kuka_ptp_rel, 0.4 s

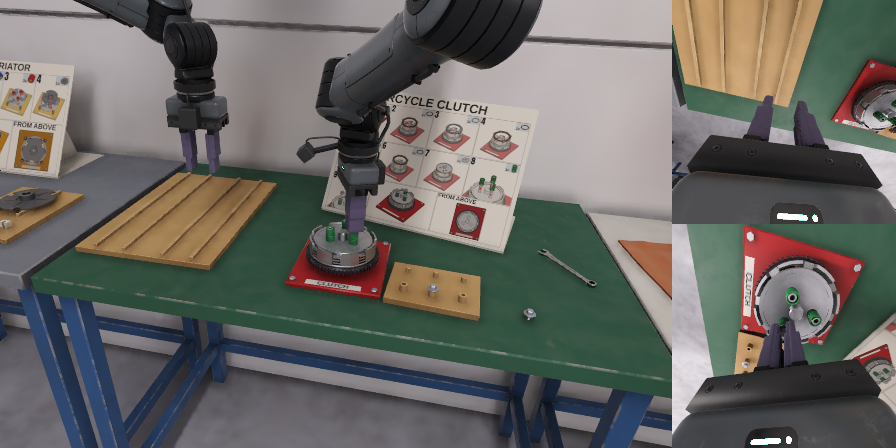R joints -31 -3 -31 94 41 -62 55, 164 -80 101, 0 -1 -100, 92 40 -1, 9. L joints 7 51 -65 115 -53 -57 -54, 180 212 177, 0 0 -100, 8 -100 0, 32. Torso joints 757. Base. Camera -579 -187 488, 87 17 -46, 20 -98 3

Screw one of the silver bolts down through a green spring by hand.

R: PTP_REL {A1 -1.29, A2 -3.64, A3 3.29, A4 -0.08, A5 1.27, A6 1.80, A7 44.65}
R: GRIP(0.2)
L: PTP_REL {A1 -0.05, A2 0.05, A3 -0.02, A4 0.06, A5 0.02, A6 -0.02, A7 0.02}
